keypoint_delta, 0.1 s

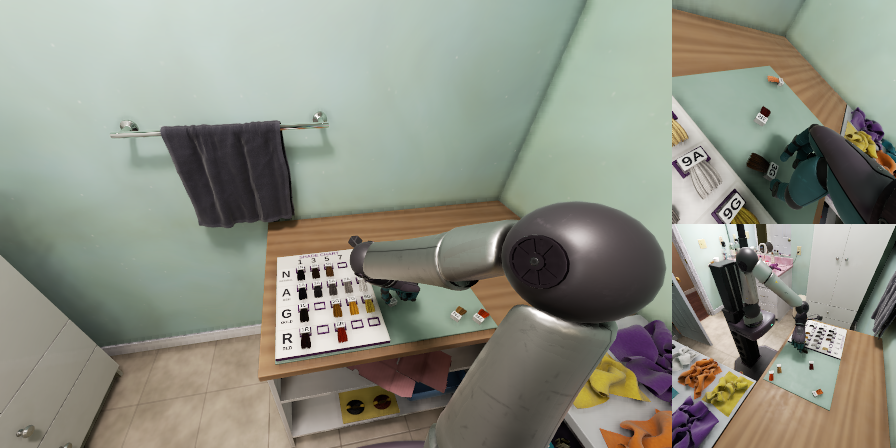R 162 595 449, 0 100 0, 90 0 44, 16, tips 15 25 124, 15 69 125, 6 44 74, -10 40 66, -21 39 60. Base. Camera 639, 0 61 80, 100 0 0

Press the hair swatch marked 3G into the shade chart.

R498514504504500503496500499t499500500i500499500m500500500r500500500l500500500
